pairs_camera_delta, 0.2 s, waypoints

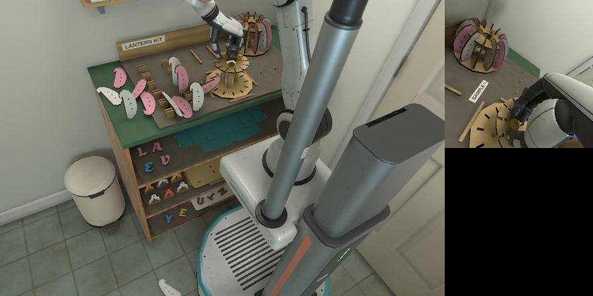R 9 -381 1244, -7 66 75, 91 -26 32, 25, tips 21 44 176, 34 90 178, 9 89 178, -14 57 93, -31 54 83. Base. Camera 1699, 7 -65 -75

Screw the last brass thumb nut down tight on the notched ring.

position x=+1 y=+0 z=-2 rotation rx=+2.6 ry=-16.8 rz=-19.0 grip=+1 thumb thumb_x=-1 thumb_y=+1 thumb_z=+0 index index_x=+0 index_y=+0 index_z=+0 ring ring_x=+0 ring_y=+0 ring_z=+0 little little_x=+0 little_y=+1 little_z=+1 | base forward=+0 left=+0 turn_left=+0.0
